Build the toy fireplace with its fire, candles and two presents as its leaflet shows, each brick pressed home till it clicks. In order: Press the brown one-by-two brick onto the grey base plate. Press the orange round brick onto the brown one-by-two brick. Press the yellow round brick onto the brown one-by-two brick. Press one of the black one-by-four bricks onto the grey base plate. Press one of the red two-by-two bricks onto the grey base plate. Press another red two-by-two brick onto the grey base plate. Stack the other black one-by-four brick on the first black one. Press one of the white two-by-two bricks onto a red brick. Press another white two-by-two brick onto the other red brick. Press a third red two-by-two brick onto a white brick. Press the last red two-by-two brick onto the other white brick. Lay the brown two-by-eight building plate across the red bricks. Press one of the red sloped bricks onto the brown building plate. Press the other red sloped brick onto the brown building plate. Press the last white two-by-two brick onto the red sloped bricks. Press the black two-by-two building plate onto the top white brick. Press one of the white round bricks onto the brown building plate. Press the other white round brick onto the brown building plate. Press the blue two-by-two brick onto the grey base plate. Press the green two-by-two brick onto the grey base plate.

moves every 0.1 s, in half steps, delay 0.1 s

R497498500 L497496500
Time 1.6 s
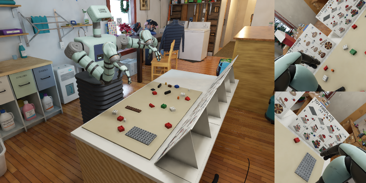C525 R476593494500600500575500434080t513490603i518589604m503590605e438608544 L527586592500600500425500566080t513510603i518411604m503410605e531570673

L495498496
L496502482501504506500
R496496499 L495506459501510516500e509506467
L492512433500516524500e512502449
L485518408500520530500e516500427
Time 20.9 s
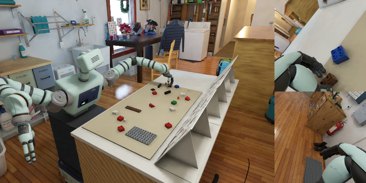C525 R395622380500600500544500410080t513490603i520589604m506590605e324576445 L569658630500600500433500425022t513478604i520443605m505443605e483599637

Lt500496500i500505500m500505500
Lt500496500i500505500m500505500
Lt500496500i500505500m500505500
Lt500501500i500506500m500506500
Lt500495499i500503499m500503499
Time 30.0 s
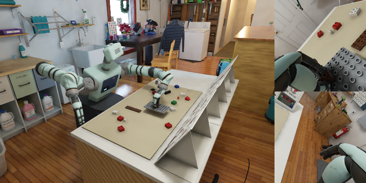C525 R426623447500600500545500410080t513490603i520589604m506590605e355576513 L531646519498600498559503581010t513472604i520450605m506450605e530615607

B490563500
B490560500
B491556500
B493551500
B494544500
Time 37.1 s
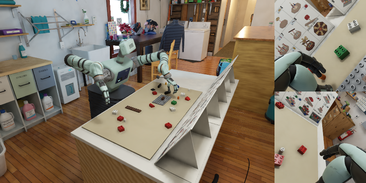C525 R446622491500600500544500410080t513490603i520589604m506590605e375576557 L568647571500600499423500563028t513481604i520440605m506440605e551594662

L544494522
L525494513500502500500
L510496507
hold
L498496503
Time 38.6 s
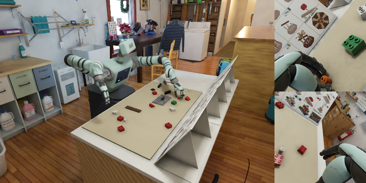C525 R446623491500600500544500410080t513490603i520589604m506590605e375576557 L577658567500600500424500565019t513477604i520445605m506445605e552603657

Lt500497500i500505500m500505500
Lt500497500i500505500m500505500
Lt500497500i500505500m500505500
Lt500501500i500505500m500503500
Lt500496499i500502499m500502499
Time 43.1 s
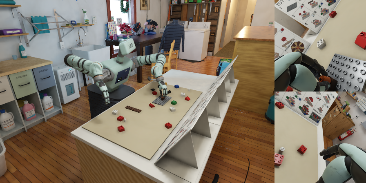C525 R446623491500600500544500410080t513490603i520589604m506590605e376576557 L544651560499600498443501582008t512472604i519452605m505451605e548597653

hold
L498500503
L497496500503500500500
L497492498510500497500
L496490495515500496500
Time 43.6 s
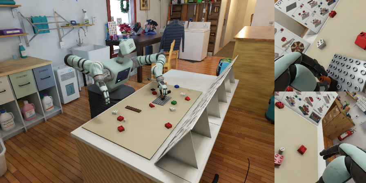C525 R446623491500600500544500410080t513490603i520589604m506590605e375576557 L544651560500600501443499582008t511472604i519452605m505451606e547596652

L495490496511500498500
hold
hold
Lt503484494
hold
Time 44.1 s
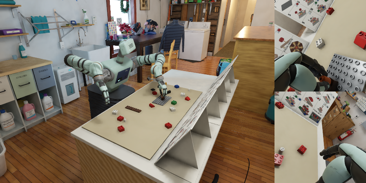C525 R446623491500600500544500410080t513490603i520589604m506590605e375576557 L544650559501600506443495582008t511472604i520452605m505451606e545595649

hold
L498500503497500498500
L498502503496500495500
L501504506
L502504504
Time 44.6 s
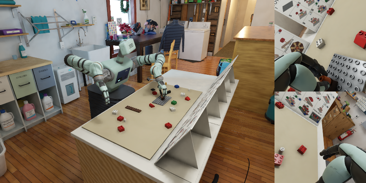C525 R446623491500600500544500410080t513490603i520589604m506590605e375576557 L544651560503600505443498582008t512472604i520452605m505451606e545595650

L498502503
L494502501
L497502498
L501502496
L504500501
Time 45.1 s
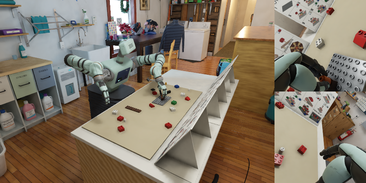C525 R446623491500600500544500410080t513490603i520589604m506590605e375576557 L543651559503600505443498582007t512472604i520452605m505451605e545596649

L505500506
L503500507
L498502506t503484494m499508495
L496506505
L498510503
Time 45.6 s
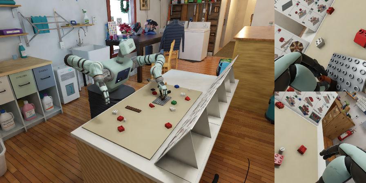C525 R446623491500600500544500410080t513490603i520589604m506590605e375576557 L544652559503600505443498582007t512472604i520452605m505451605e545596649

hold
hold
hold
R519500514500496500500t500505501i500492501m500494500e503512485 L499500502t502492498i499504499m500504499
R542504531500490500500t500511501i500486501m500489500e506520472 L499496502t500499500i500499500m500500501
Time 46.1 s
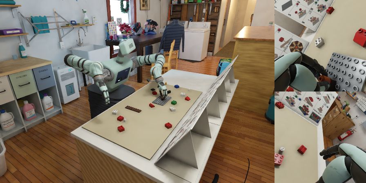C525 R447623492500600500546500411080t513491604i520587605m506588605e376577556 L544652559503600504443498582008t512472604i519452605m504451605e545597649

R562506545500484500500t500512501i500487501m500488500e513518465 Lt500501500m500499500
R574508554500482500500t500512500i500489500m500488500e524514460 Lt500501500i500498500m500498500
R583510560500480500500t500511500i500489500m500488500e534518453 Lt500502500i500498500m500497500
R586510562501480498500t500512500i500490500m500488500e538526444 L499494504t500502500i500497500m500497500
R583510565501480498500t500512500m500488500e545540434 L499474504t501506500i500493500m500494500
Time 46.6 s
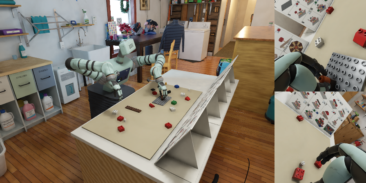C525 R468626506499600500560500420046t513509605i520567606m505569605e382582545 L544652559503600505443498582014t512475604i520449605m504448605e545596649

R581512569501478498500t500509499i500496499m500496499e554562423 L501456508t501504500
R578512569501478498500t500499500i500497500m500499500 L509458536499498502500m501496500
R576512570501480498500t500502500i500497500m500498500 L521468567499496502500
R575512574500480497500t501511498i500494499m500493499 L528480587499496502500e532476575
R576512580498478499500t500501500i500499500m500498500 L532490595499494502500t500503500i500497500m500497500
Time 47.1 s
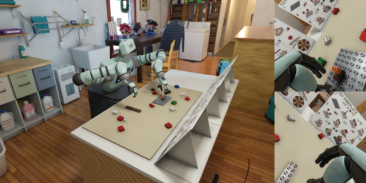C525 R490631525500600501575500433029t513518604i520560605m505561605e403607524 L548644571502600503441499581023t513479604i520443605m505443605e550589662

R571510583499478502500t500508498i500496499m500496499 L533492601500494500500t500509500i500491500m500491500
R567510585500478500500t499496501i500502501m500502501 L532492600500494500500t500512500i500489500m500488500
R562512585501478498500 L530492598500494503500m500491500
R559514585501480498500 L532494600500494503500
R557512588500480500500i500501500 L533494598502494501500
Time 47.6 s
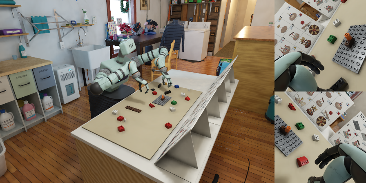C525 R509635548500600500587500450030t512518605i520560606m506561605e431616520 L557642598502600501437500578046t512490604i520431605m505431605e556588689

R552512592500478500500e596522518 L533494598502494501500
R549512592501478498500e591522524 L532494600499494502500
R546512593501480498500e589522530 L531492597499492502500
R544512596501480498500e587520536 L531492597
R540512595501480498500e581520542 L530494596502494501500
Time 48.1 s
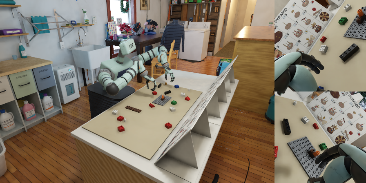C525 R524639573499600500595501468030t512518605i520561606m506561606e456620527 L566641624501600500433501574048t513491604i520431605m505430605e553590716

R538512597501478498500e578520546 L529494593502494501500
R536512597501478498500e574520551 L526494583502494501500
R537512596501480498500e572522557 L519496563500496500500
R538512594501480498500e566524563 L512494541500498500500
R537512596501478498500e561526566 L506496519
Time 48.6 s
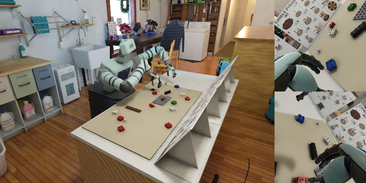C525 R535643600499600500599501488031t512518605i520561606m506561606e477623542 L573640644501600500430501571048t513491604i520431605m505430605e545594735

R535512595501480498500e557526568
R534512589501480498500e549526568
R532508582501482498500e539524565
R523506564501486498500
R514504542501490498500 L494496501
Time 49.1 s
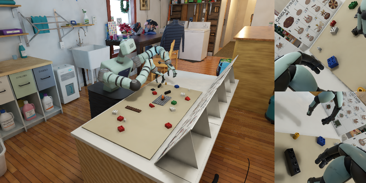C525 R545646624499600499600501505031t512518605i520561606m506561606e490627560 L574640644500600500429500571048t513491604i520431605m505430605e545594735

R505500516
R500498503
hold
hold
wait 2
R495496496 L497496498
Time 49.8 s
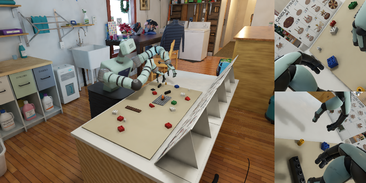C525 R546647626500600500600500507031t512518605i520561606m506561606e491628562 L573640645500600500429500571048t513491604i520431605m505430605e544594735

R496496495
L497496498
R497498498
hold
hold
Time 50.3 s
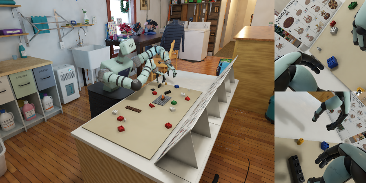C525 R546647626500600500600500507031t512518605i520561606m506561606e490628562 L573640644500600500429500571048t513491604i520431605m505430605e545594735

R497496500 B500504500
B500516501
B501530501
B501537501
B501536501
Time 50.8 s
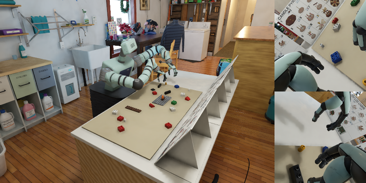C525 R552647635500600500600500507031t512518605i520561606m506561606e497628571 L580640654501600500429500571048t513491604i520431605m505430605e551594744

B501525501
hold
hold
hold
hold
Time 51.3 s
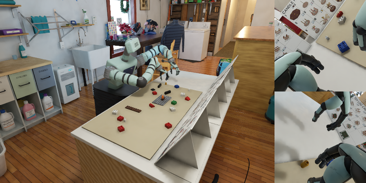C525 R555647639500600500600500507031t512518605i520561606m506561606e501628576 L583639658501600501429500571048t513491604i520431605m505430605e555593749

hold
hold
hold
hold
R508510506
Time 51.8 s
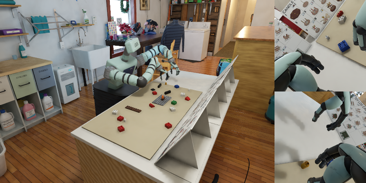C525 R556647641500600500600500507031t512518605i520561606m506561606e501628576 L583640659501600500429500571048t513491604i520431605m505430605e554594750

R523524516
R525532516
R521534512501500498500t500504500i500496500m500497500
R510530507t500506500i500494500m500494500
R500524503t500506500i500494500
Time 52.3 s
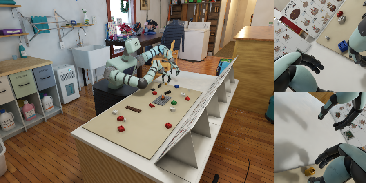C525 R562656644500600500600500507025t512521605i520558606m506558606e502634581 L583640659500600500429500571048t513491604i520431605m505430605e554594749

R497514500t500505500i500494500m500494500 L497496500
Rt500504500i500494500m500494500
Rt500505500i500494500m500494500
Rt500505500i500494500m500494500
Rt500500499i500498500m500494500
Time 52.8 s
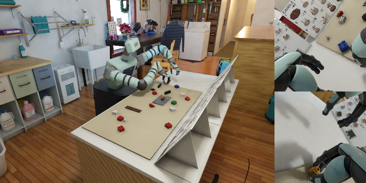C525 R562658644500600500600500507011t512526605i520550606m506549606e502636581 L584640659500600500429500571048t513491604i520431605m505430605e554594750

Rt500500499i500499499m500494499
Rt501506499i499495499m500498499
Rt502514497i499492498m499497498
Rt502518495i499491497m499496497
hold
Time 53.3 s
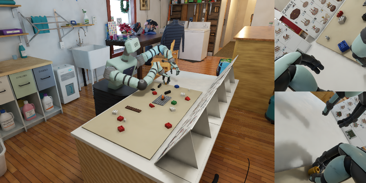C525 R562658644500600500600500507007t512528605i521549606m505546605e502636581 L583640659500600500429500571048t513491604i520431605m505430605e554594750

R497492498i498490496m500495497 L495496496500502500500t500502500i500497500m500498500
R495474494i497489496 L493498483500512500500t500508500i500492500m500492500
R493458483m500496498 L489500465500526500500t500513500i500487500m500487500
R489464447500504500500 L484502447500540500500t500513500m500487500
R482478415500508500500 L479504433500550500500i500493500m500492500
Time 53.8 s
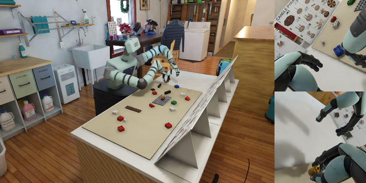C525 R561652639500600500600500506006t512529604i521549606m505546605e500632577 L582641652500600500444500583071t512503604i520419605m505418605e558593745

R480486399501510498500 L478504425500556500500i500496500
R478488395500510500500t503517494i497488496m500495498e454512434 L478504425498558499500
R479488396500510500500t504518493i496487495m500494497 L477504426498556499500
R479488396500510500500t504519493i496486495 L478504428500556500500
R478488395499510502500 L478504425500558500500
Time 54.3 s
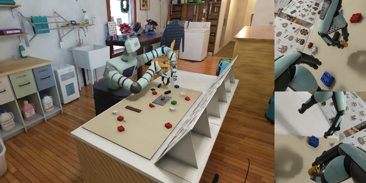C525 R556649610501600501600499497006t512529604i521550606m506546605e487634558 L576643631500600501495499600079t512507604i520415605m505415605e566596727

R478488395499510502500 L478504425497558500500
R479490396500510500500e446510456 L478504425497556500500
R478488398500510500500e444512462 L478504425498556499500e514528399
R478488398500510500500 L478504425498558499500
R478488398498510499500 L478504428498556499500
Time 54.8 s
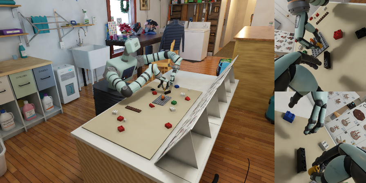C525 R550647581501600501599499488006t512529604i521550607m506546605e470634545 L570645610500600500549500587079t512507604i520415605m505415605e571604701

R480490404500510500500 L479506430501552498500e486540383
R482494415500508500500 L481502437500550497500e476544384
R488508445 L485502452498538499500e474538407
R494520478497502500500 L490502470500524500500e475526432
R498514496t503516494m499495498 L494500488498512499500
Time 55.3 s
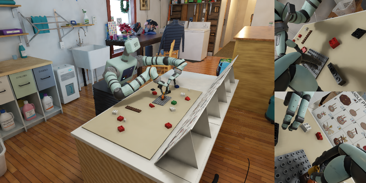C525 R546649562502600501598499482006t512529604i521550607m506546605e460636541 L566647594499600500580500560079t512507604i520415605m505415605e565613675

Rt503513496i497487495m500497499
R499498504m500497499
hold
hold
hold
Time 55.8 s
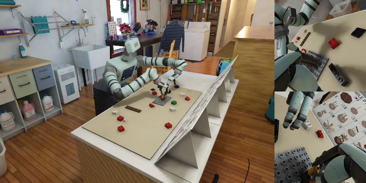C525 R546649562501600501598499482006t512528605i522549606m506546605e460637541 L566647594500600499581500559079t512507604i520415605m505415605e565613674

R500496503 L499496504
R501496506 L501496506
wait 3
Lm500501500
Rt504514495 Lt500501500i498499500m499512499
Lt500502500i495497500m499536487
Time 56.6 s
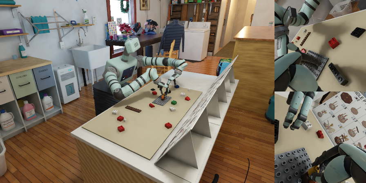C525 R547649562502600501598499482006t512528605i522549606m506546605e460637541 L566646594500600499580500559078t512507604i520415605m505416605e565613675

Lt500503499i494497499m500544467
Lt500503499i495498499m500532462
Lm501513471
hold
hold
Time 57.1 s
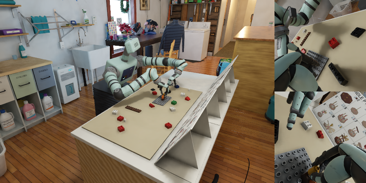C525 R547649562502600501598499482006t512528604i522549606m506546605e460637541 L566646594500600499580500559060t512510603i513411604m505463565e565613675

hold
hold
R494498501500500497500 L482512501t500495501e499520494
R493500500 L467526501t500490503i500505502m500500499e503534500
R494502501 L466530500t500497501i500502501m501500500e502534501
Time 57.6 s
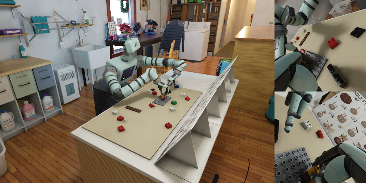C525 R546650562503600500598497482006t512528604i522549606m506546605e459637541 L563650594500600499580500559056t512506604i513412604m505463562e565616676

R499502502 L470534500502500501500t500496501i500502501m501500500
R502502501 L482532501t500490501i500507502m500500499
R503504502 L490528503500500500500t500497500i500505501m499500500
R499502502t505515495i496487494m500498499 L496514502t500499499i500504500
R493500503t505517494i496486494m500498499 Lt500501499i500500499m500500501
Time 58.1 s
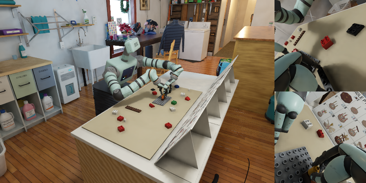C525 R546651562503600501598497482006t513528605i521549606m506546605e459638541 L559658594500600500580500559045t512500605i513421607m505464562e566622676

R494500498t505518494i496485494m500497499 Lt500498499
R498502496t504520492i496484493m499496498 Lt500496500
R502502497 Lt500496500i500497498
R503502500 L499498502t500496501i500498500
Rt505519493 Lt501489501i500506501m500500498
